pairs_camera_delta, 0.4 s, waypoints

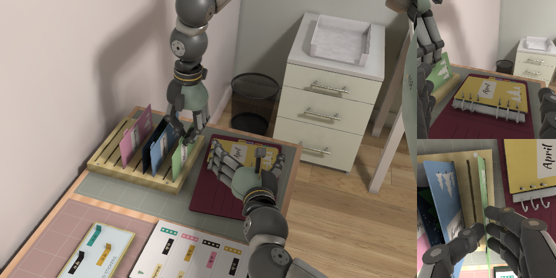R -51 -14 1026, -5 77 63, 95 23 -20, 0, tips 0 -10 146, 23 7 147, 0 7 147, -23 6 147. L 86 38 966, -6 -51 86, 99 8 12, 126, tips 0 76 145, 23 -74 147, 0 -74 147, -23 -74 147. Base. Camera 747, 6 -77 -63

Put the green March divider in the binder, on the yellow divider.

R: position x=+3 y=-38 z=-32 thumb thumb_x=+0 thumb_y=+17 thumb_z=-9 index index_x=+0 index_y=-8 index_z=-4 middle middle_x=+0 middle_y=-8 middle_z=-4 ring ring_x=+0 ring_y=-8 ring_z=-4 | L: position x=+0 y=+0 z=+0 | base forward=+0 left=+0 turn_left=+0.0
